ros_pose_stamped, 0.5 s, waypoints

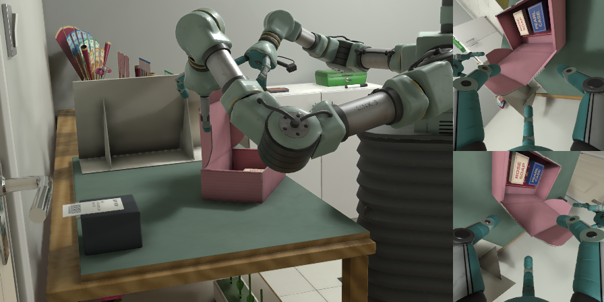R 545 -83 251, 24 68 -70, 19 67 72, 104, tips 0 -61 146, 52 30 147, -52 30 147. L 546 209 251, 23 -68 -70, -18 67 -72, 104, tips 0 60 146, 52 -30 147, -52 -30 146. Base. Camera 90 1405 439, 32 -92 -23, -95 -32 -4
right_pose: {position: {x: 0.5446, y: -0.0827, z: 0.2506}, orientation: {x: 0.135, y: 0.911, z: 0.382, w: 0.074}}
right_gripper: {position: 0.1045}
right_thumb: {thumb_x: 0.0000, thumb_y: -0.0608, thumb_z: 0.1464}
right_index: {index_x: 0.0519, index_y: 0.0298, index_z: 0.1466}
right_middle: {middle_x: -0.0521, middle_y: 0.0299, middle_z: 0.1470}
left_pose: {position: {x: 0.5465, y: 0.2092, z: 0.2511}, orientation: {x: -0.127, y: 0.912, z: -0.384, w: 0.071}}
left_gripper: {position: 0.1042}
left_thumb: {thumb_x: 0.0000, thumb_y: 0.0605, thumb_z: 0.1462}
left_index: {index_x: 0.0517, index_y: -0.0296, index_z: 0.1469}
left_middle: {middle_x: -0.0523, middle_y: -0.0301, middle_z: 0.1464}
base: {forward: 0.0000, left: 0.0000, turn_left: 0.000}

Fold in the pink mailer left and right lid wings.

right_pose: {position: {x: 0.5887, y: -0.0963, z: 0.2607}, orientation: {x: 0.288, y: 0.841, z: 0.448, w: -0.091}}
right_gripper: {position: 0.1043}
right_thumb: {thumb_x: 0.0000, thumb_y: -0.0602, thumb_z: 0.1464}
right_index: {index_x: 0.0522, index_y: 0.0298, index_z: 0.1465}
right_middle: {middle_x: -0.0531, middle_y: 0.0303, middle_z: 0.1467}
left_pose: {position: {x: 0.5913, y: 0.2227, z: 0.2611}, orientation: {x: -0.281, y: 0.842, z: -0.451, w: -0.093}}
left_gripper: {position: 0.1044}
left_thumb: {thumb_x: 0.0000, thumb_y: 0.0611, thumb_z: 0.1462}
left_index: {index_x: 0.0521, index_y: -0.0297, index_z: 0.1469}
left_middle: {middle_x: -0.0523, middle_y: -0.0299, middle_z: 0.1465}
base: {forward: 0.0000, left: -0.0001, turn_left: 0.000}
